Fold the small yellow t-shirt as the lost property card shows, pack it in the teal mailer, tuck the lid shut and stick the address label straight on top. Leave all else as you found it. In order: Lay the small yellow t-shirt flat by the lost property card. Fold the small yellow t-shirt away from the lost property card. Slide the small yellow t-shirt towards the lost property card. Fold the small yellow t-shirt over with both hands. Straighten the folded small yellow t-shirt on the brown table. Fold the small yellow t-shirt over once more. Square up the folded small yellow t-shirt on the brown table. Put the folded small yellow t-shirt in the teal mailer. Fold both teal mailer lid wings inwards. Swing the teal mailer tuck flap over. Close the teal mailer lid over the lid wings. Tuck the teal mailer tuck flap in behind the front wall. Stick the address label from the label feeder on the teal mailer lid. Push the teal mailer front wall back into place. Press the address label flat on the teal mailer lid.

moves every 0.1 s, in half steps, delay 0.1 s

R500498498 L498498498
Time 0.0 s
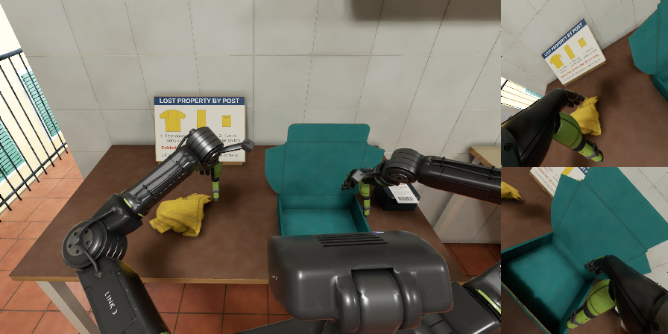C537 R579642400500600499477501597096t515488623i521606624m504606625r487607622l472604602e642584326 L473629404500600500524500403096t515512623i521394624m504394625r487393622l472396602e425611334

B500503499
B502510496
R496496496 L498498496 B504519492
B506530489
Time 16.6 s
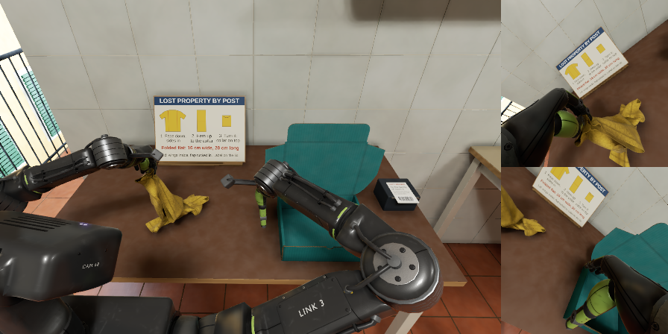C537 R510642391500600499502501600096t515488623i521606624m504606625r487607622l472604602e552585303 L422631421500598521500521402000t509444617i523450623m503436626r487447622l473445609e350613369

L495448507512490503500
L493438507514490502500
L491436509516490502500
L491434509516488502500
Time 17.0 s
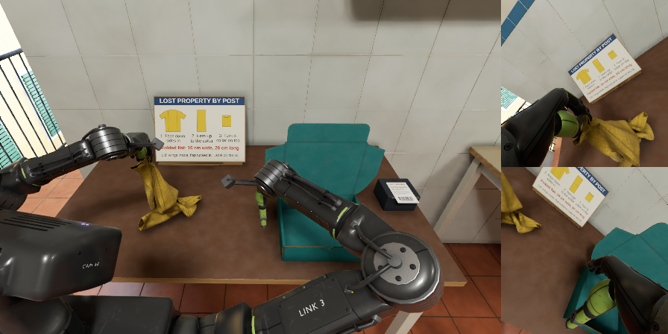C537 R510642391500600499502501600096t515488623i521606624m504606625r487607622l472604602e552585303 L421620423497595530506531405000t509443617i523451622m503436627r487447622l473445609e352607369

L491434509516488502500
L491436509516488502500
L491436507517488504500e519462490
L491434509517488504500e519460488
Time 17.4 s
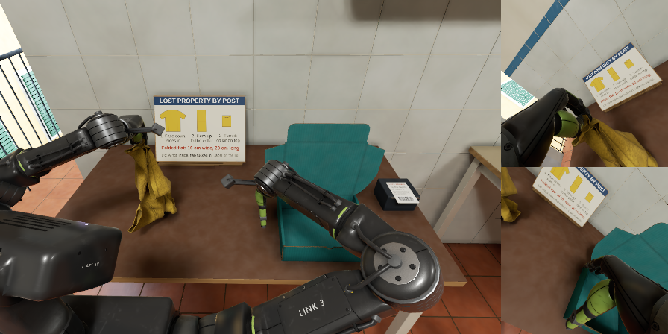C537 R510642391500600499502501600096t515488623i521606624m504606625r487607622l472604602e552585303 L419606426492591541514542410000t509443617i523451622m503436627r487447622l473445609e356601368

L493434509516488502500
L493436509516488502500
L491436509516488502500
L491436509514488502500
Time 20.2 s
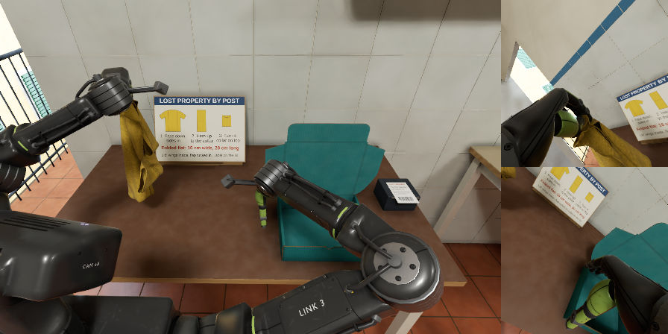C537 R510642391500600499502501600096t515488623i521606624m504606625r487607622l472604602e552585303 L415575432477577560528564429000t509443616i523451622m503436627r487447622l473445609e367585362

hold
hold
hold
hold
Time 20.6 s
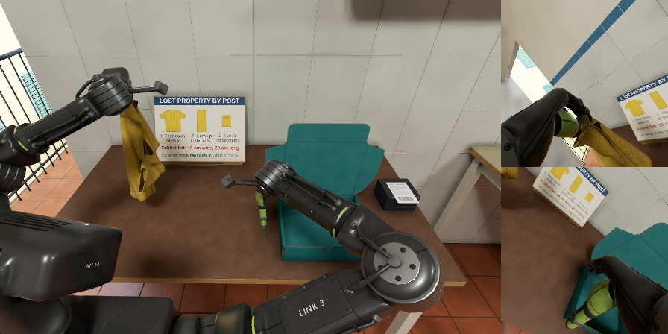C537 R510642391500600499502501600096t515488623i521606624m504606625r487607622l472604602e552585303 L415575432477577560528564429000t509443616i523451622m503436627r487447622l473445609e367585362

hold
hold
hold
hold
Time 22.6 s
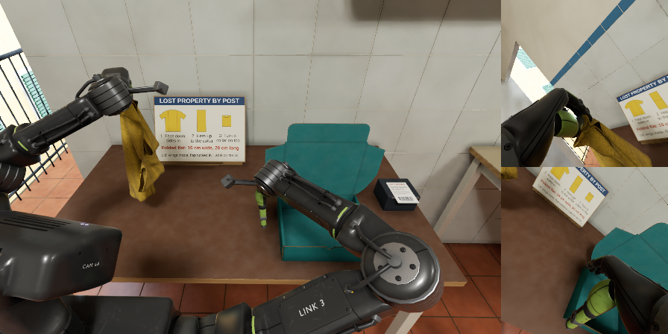C537 R510642391500600499502501600096t515488623i521606624m504606625r487607622l472604602e552585303 L415575432477577560528564429000t509443616i523451622m503436627r487447622l473445609e367585362

R507486509512496497500
R510482513514494496500
R512478517518494496500
R514474519523492493500e508512485
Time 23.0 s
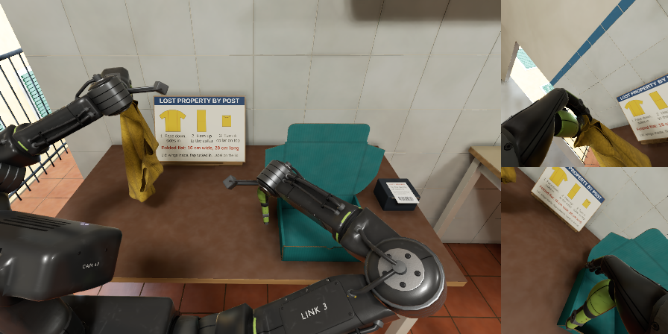C537 R512640393502600507499493600096t515488623i521606624m504606625r487607622l472604602e554586302 L415575432477577560528564429000t509443616i523451622m503436627r487447622l473445609e367585362

R516470520527490491500e510512481
R517464522529488489500e512518481
R517460524531486488500e516526482
R517456522535484486500e516530480
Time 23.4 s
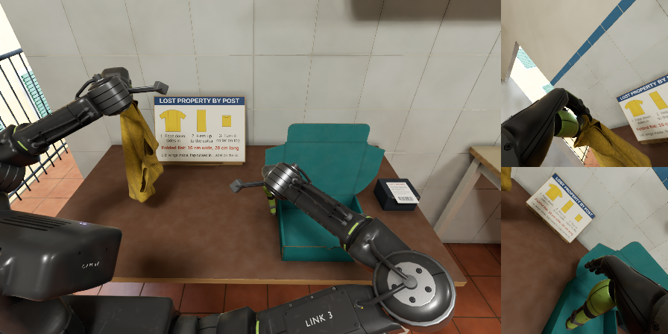C537 R516635398506597523493478597096t515488623i521606624m504606625r487607622l472604602e556589298 L415575432477577560528564429000t509443616i523451622m503436627r487447622l473445609e367585362

R516450520538484484500e518532480
R512446519540482481500e518536482
R508444517542480479500e516538484
R504446514542480479500e516540484
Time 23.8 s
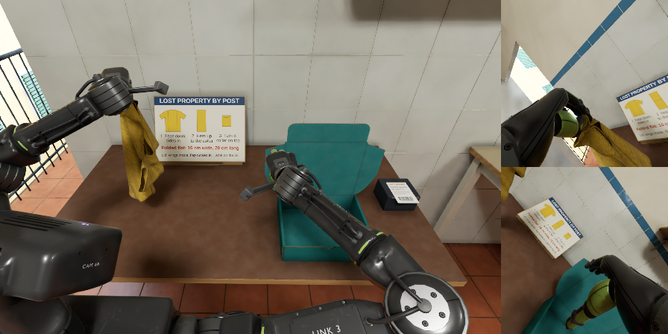C537 R520624405512585552475452584096t515488623i521606624m504606625r487607622l472604602e559596294 L415574432477577560528564429000t509443616i523451622m503436627r487447622l473445609e367585362

R497446508544478479500e517542486
R491450505544476479500e517546490
R486456500541476475500e516550496
R484462498541478469500e514550500
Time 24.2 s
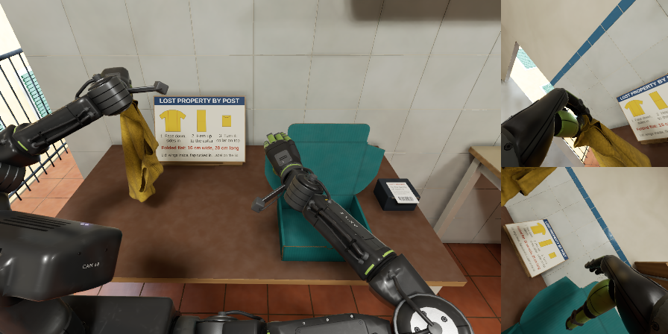C537 R520612409512562578454434560096t515488623i521606624m504606625r487607622l472604602e563605291 L415575432477577560528564429000t509443616i523451622m503436627r487447622l473445609e367585362

R486470498540480463500e513552505
R484480498540482459500e511556511
R479484496541482455500e510556513
R469490495541482451500
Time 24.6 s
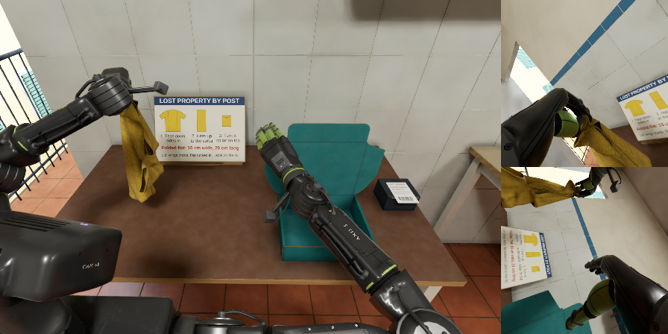C537 R517604409511533594430436531096t515488623i521606624m504606625r487607622l472604602e566616292 L415575432477577560528564429000t509443616i523451622m503436627r487447622l473445609e367585362

R459496495541482449500
R451504495540482447500
R443508494542482445500
R435516495540482443500
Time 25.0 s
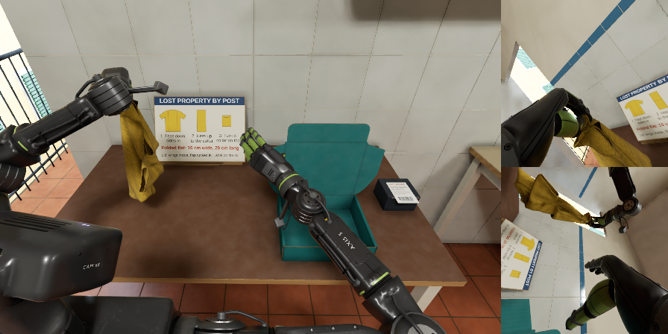C537 R509603409503499600408462503096t515488623i521606624m504606625r487607622l472604602e567627297 L415575432477577560528564429000t509443616i523451622m503436627r487447622l473445609e367585361

R427520494539480439500
R423524495541480437500e493538547
R421532495541482437500e490538551
R419538497541482435500
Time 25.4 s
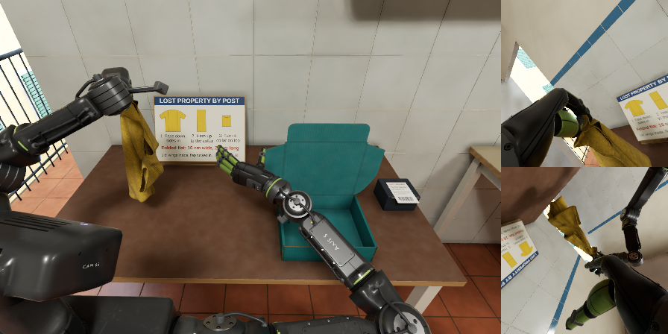C537 R495606408485474596401501485096t515488623i521606624m504606625r487607622l472604602e566636306 L415575432477577560528564429000t509443616i523451622m503436627r487447622l473445609e367585362

R419540497543482433500
R421540499545484433500 L498498496
R426542500543486433500
R430542504543486433500
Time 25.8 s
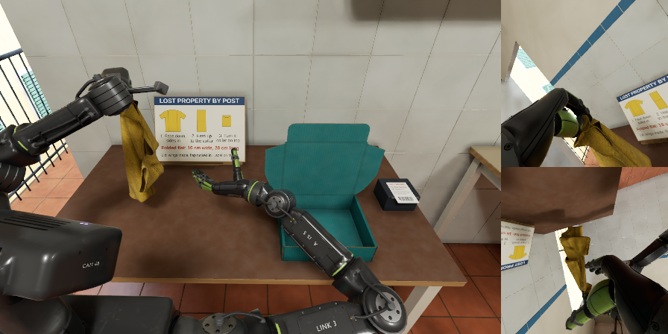C537 R475615407453459578420558483096t515488623i521606624m504606625r487607622l472604602e562641318 L415575432477577560528564429000t509443616i523451622m503436627r487447622l473445609e367585362

R436540507545488433500
R441538513545490433500
R447534516545492435500e474486555
R454528519543494437500e476478551
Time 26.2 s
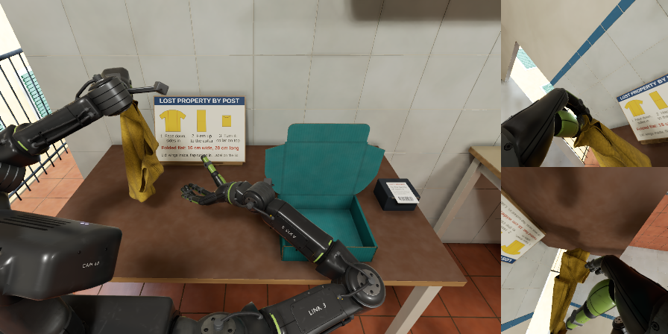C537 R460624408427466559460592503096t515488623i521606624m504606625r487607622l472604602e557641331 L415575432477577560528564429000t509443616i523451622m503436627r487447622l473445609e367585362

R460520521543496439500e470478552
R466512522544498441500e469474548
R470504523544500443500e471472544
R474496523544500445500e468472542
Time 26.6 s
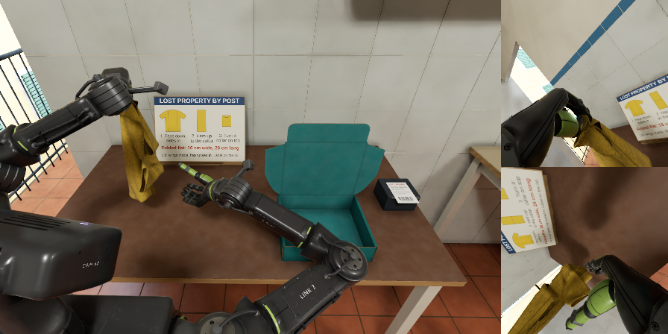C537 R451631412413485548503594535096t515488623i521606624m504606625r487607622l472604602e551637342 L415575432477577560528564429000t509443616i523451622m503436627r487447622l473445609e367584362

R476490523543502449500e470470538
R480482522541504453500e470470536
R482476520541506455500e469468532
R482474518540506459500e473472527
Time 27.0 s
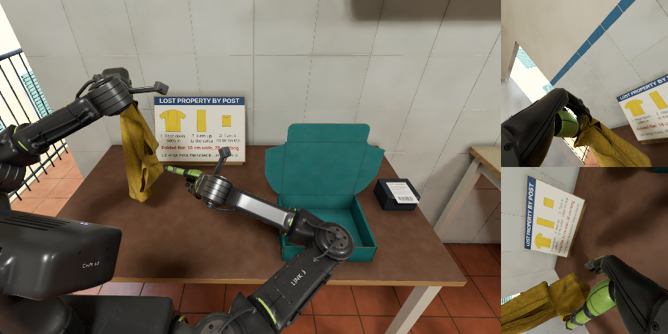C537 R446630417412504546536570562096t515488623i521606624m504606625r487607622l472604602e545630350 L415575432477577560528564429000t509443616i523451622m503436627r487447622l473445609e367585361

R483470514536504464500e474474523
R485470512533506468500e478472519
R487468508531506470500
R487468506529506475500
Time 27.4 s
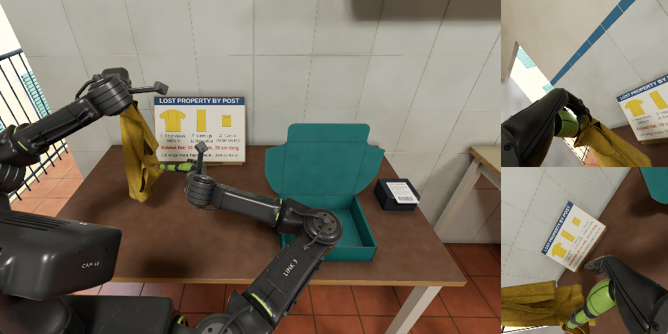C537 R443625422416515552554538576096t515488623i521606624m504606625r487607622l472604602e539624355 L415575432477577560528564429000t509443616i523451622m503436627r487447622l473445609e367585361

R488468503528506479500
R488472501524504481500e485480510
R490476499518504484500e487478508
R492480499515504488500e491482505
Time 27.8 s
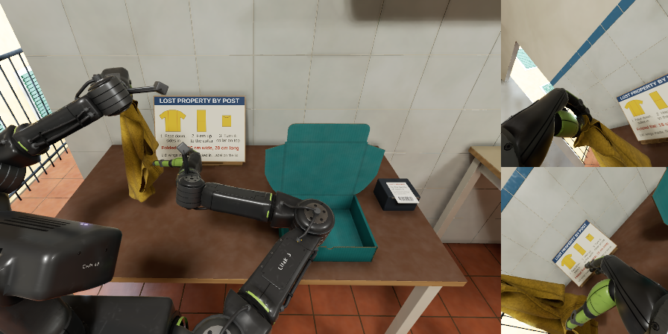C537 R441619423421517559561512579096t515488623i521606624m504606625r487607622l472604602e535620357 L415575432477577560528564429000t509443616i523451622m503436627r487447622l473445609e367585361

R494486499511502493500
R496488498508500495500
R498492498504500498500
hold
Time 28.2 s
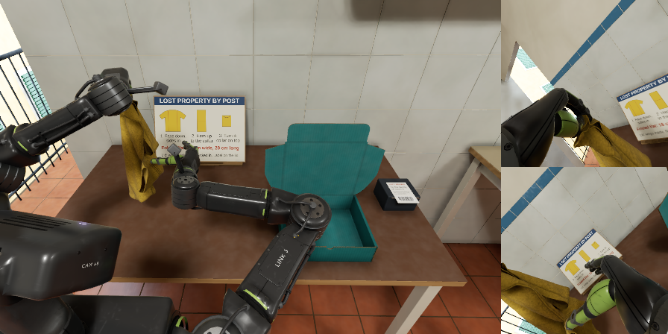C537 R440616423423517561562502578096t515488623i521606624m504606625r487607622l472604602e533617358 L415575432477577560528564429000t509443616i523451622m503436627r487447622l473445609e367585361

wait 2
R498498496
R497496494
hold
R498496496
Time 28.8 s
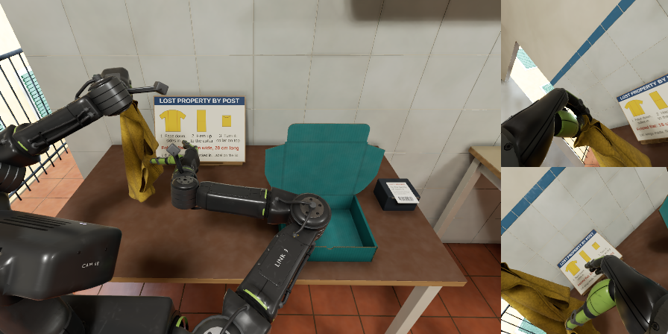C537 R440615423423517561562501578096t515488623i521606624m504606625r487607622l472604602e533617358 L415575432477577560528564429000t509443616i523451622m503436627r487447622l473445609e367585361

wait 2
R494498499t500502501i500498501m500497500r500497500l500498501
R486500502t500508502i500496501r500494500l500496502
R480502502t500504501m500496500r500496500l500497502
R478502504t500507500i500494500m500490500r500491500l500494503 L498498498
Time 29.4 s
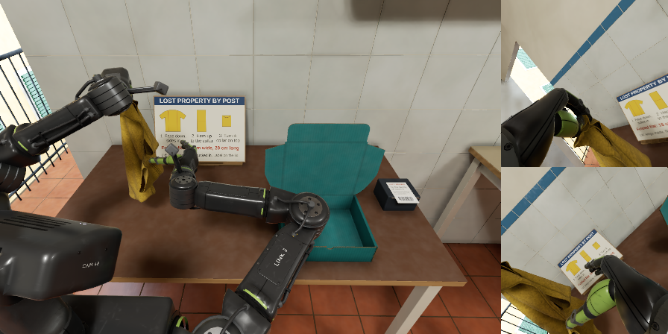C537 R439615423423517561562500578096t515489623i521605625m504605625r488605622l472603603e532617359 L415575432477577560528564429000t509443616i523451622m503436627r487447622l473445609e367585361

R476502505i500494500m500489500r500495500
R477502507502502500500t500510500i500490500m500488500r500490500l501493503
R475500507t500505501i500497501m500499500r500494500
R475500509t500518501i500490501m500496500r500493500l500494502
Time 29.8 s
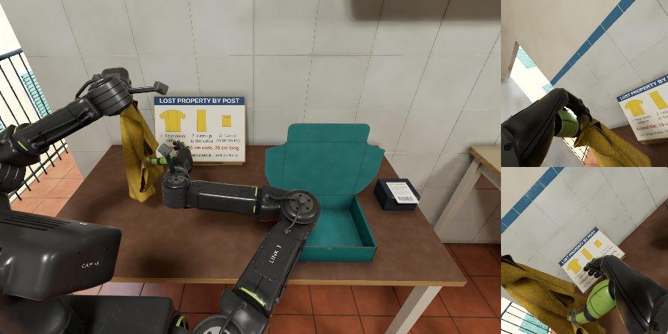C537 R435616425423517561562500578083t515497624i521597625m504594625r488596622l472597606e528617362 L415575432477577560528564429000t509443616i523451622m503436627r487447622l473445609e367585361

R477500511t500505500i500493500m500495500r500495500l500492502
R479500512t500508499i500492499m500489500r500495500l500491502
R481500512t500499499i500493499m500495500r500495500l500493501
R483500510t500502500i500496500m500495500r500495500l500495500
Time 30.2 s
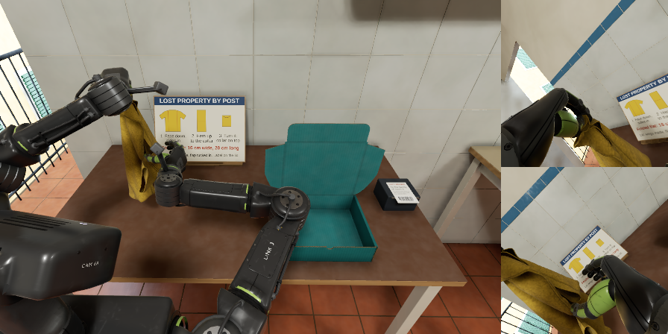C537 R429617428423517562563500578061t515510625i521585626m504586625r488587622l472587609e523617365 L415575432477577560528564429000t509443616i523451622m503436627r487447622l473445609e367585361

R487498508t500504500i500496500m500496500r500495500
R491498505t500512499i500495499r500495500
R494498503t500503500i500498500r500497500
Rt501513498i500492499m500495499
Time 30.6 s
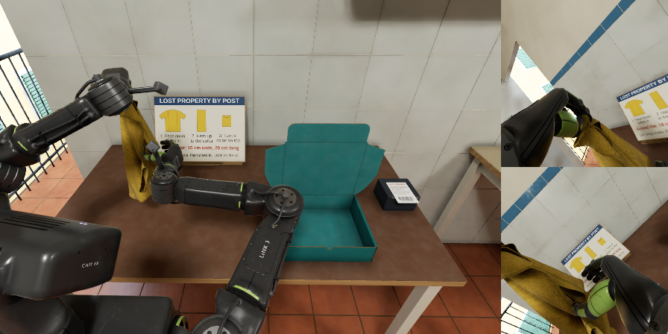C537 R426617430423517562563500578053t515513625i521581625m504581625r488582622l472582609e520617366 L415575432477577560528564429000t509443616i523451622m503436627r487447622l473445609e367585361

Rt500496501i500501501m500499500
Rt500496500
hold
Rm500501500
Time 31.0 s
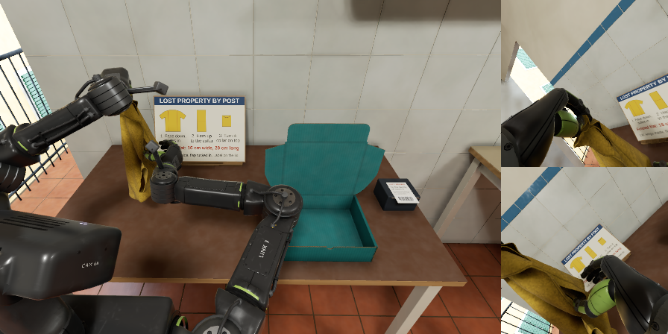C537 R426617430423517562563500578045t515517624i521578626m504578625r488580622l472582609e519617366 L415575432477577560528564429000t509443616i523451622m503436627r487447622l473445609e367585361

hold
R498498500
R494500505
R493500507500500498500
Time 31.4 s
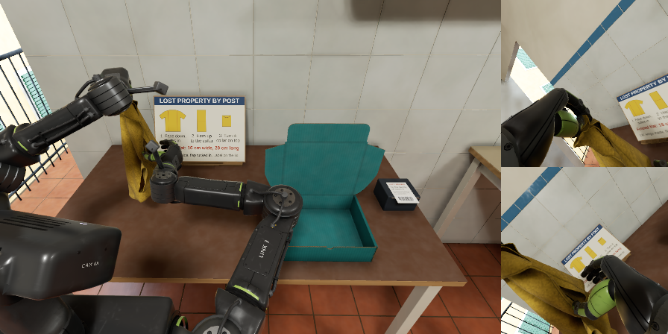C537 R426617431424517562563500578050t515514624i521579626m504579625r488580622l472582609e519617366 L415575432477577560528564429000t509443616i523451622m503436627r487447622l473445609e367585361

R491500507
R493498507500498500500
R495498509
R497498510
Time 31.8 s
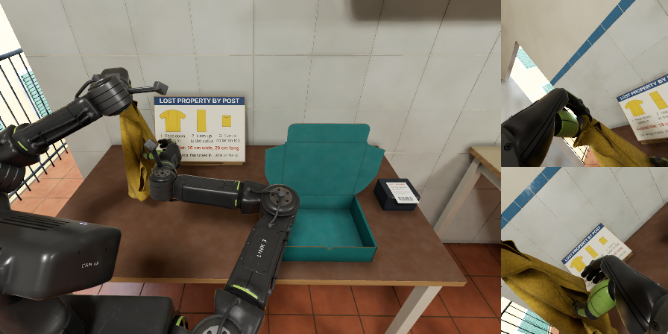C537 R424617432423518562563499578050t515514624i521579626m504579625r488580622l472582609e518618367 L415575432477577560528564429000t509443616i523451622m503436627r487447622l473445609e367585361

R495498509
R497498508
R499498508
R499498506
